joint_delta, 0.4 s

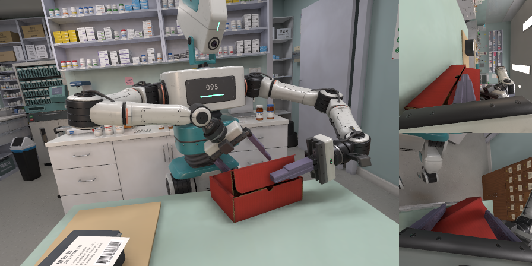R joints 90 39 -100 124 -90 42 -72, 341 41 941, -2 64 -77, 43 70 58, 120. L joints 70 44 -90 80 -17 58 -7, 478 36 962, -13 -97 -22, 5 -23 97, 0. Torso joints 364. Base. Camera 938 -318 1242, -92 29 -24, 32 94 -9

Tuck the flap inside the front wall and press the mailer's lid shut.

R492495491493489501507499 L485483504466504518484502 B500500500
